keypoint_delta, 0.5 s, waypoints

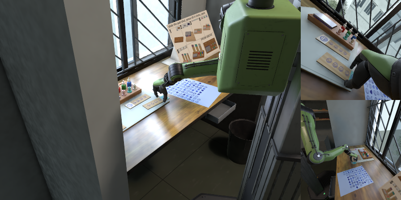R 39 777 1157, 5 100 7, -65 -2 76, 25, tips 15 18 124, 15 74 125, 6 43 74, -10 41 66. Base. Camera 1552, -1 57 82, 100 2 0

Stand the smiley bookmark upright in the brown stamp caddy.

R501502501492499509508500490t500512500i500491500m500500500r500500500 B500500500
